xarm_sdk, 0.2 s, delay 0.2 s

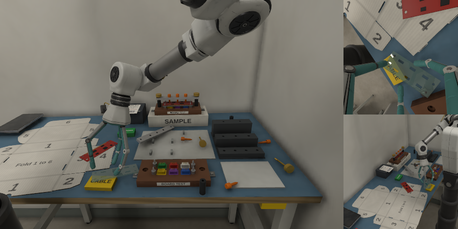R 257 -165 38, -30 23 -93, 39 -86 -33, 73, tips 0 -43 200, 37 21 199, -37 21 199. Base. Camera -218 -435 435, 91 11 -41, 10 -99 -4
arm.set_servo_cartesian([256.8, -165.5, 38.5, -160.1, 9.8, 27.7])
arm.set_gripper_position(356)
arm.move_thumb(0.0, -43.3, 199.8)
arm.move_index(37.1, 21.2, 199.4)
arm.move_middle(-37.4, 21.3, 199.5)
base.move(0.0, 0.0, 0.0)

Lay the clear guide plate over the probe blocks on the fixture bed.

arm.set_servo_cartesian([254.7, -164.2, 21.1, -160.2, 9.7, 27.8])
arm.set_gripper_position(359)
arm.move_thumb(0.0, -43.5, 199.8)
arm.move_index(37.5, 21.4, 199.5)
arm.move_middle(-37.1, 22.1, 199.5)
base.move(0.0, 0.1, 0.0)
